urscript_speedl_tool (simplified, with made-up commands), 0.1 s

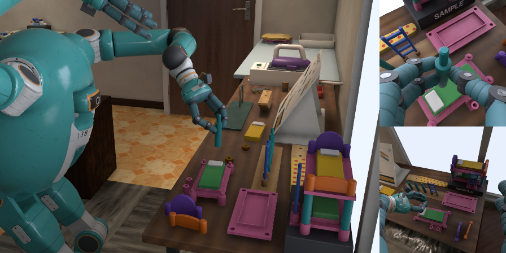R -94 115 898, 85 50 13, 11 8 -99, 126, tips 0 -75 146, 12 74 147, -12 74 147. L 72 419 1040, 50 72 -49, -76 10 -64, 9, tips 0 14 144, 12 -13 146, -12 -10 146. Base. Camera 599, 0 37 93, 100 1 0

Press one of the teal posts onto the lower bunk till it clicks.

right: speedl(in_tool([0.000, 0.000, 0.000, 0.00, 0.00, 0.00]), a=5)
right: rq_move(0)
right: set_thumb([0.000, 0.000, 0.000])
right: set_index([0.000, 0.000, 0.000])
right: set_middle([0.000, 0.000, 0.000])
left: speedl(in_tool([0.121, 0.122, 0.146, -0.36, 0.30, 0.12]), a=5)
left: rq_move(255)
left: set_thumb([0.000, -0.024, -0.020])
left: set_index([0.000, 0.020, -0.015])
left: set_middle([0.000, 0.024, -0.020])
set_base([0.000, 0.000, 0.00])
